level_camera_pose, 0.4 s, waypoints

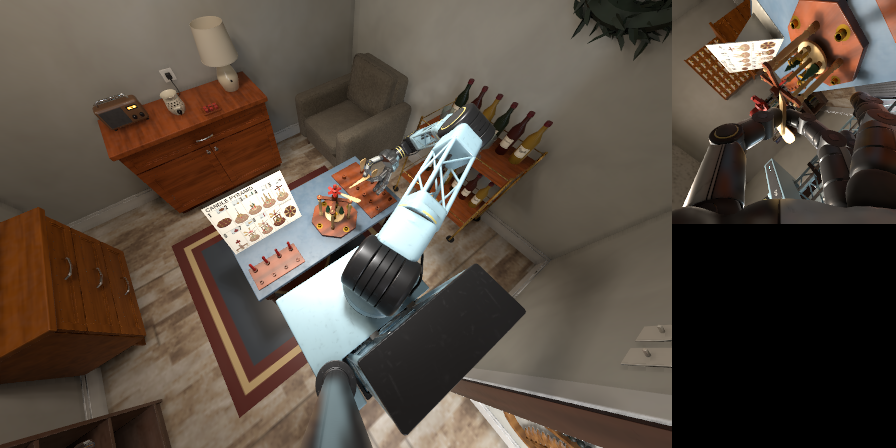R 164 886 777, -80 43 -42, 59 69 -42, 0, tips 0 -12 175, 30 95 176, 0 8 177, -30 96 176. Camera 1150, 0 87 49, 100 0 0
R541721444420543458559569458000t500500500i500500500m500500500r500500500

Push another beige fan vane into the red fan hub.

R533716440416520449543582462000t500523487m500464476
